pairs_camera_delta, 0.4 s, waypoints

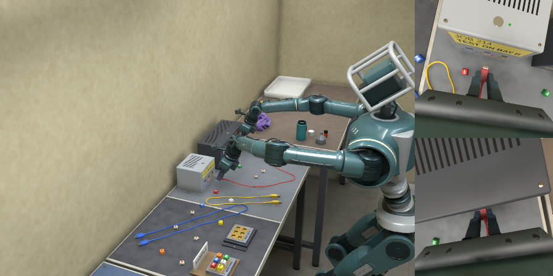R 179 14 2289, -30 78 55, 42 -41 81, 15. L 58 173 1968, -35 75 56, 42 -41 81, 15. Base. Camera 1066, -3 -90 -43

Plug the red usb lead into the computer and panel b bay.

R: position x=-2 y=+1 z=+2 rotation rx=-0.2 ry=+0.0 rz=-0.4 grip=-15 | L: position x=-1 y=+1 z=+1 rotation rx=-0.1 ry=+0.1 rz=-0.1 grip=-14 | base forward=+0 left=+0 turn_left=+0.0
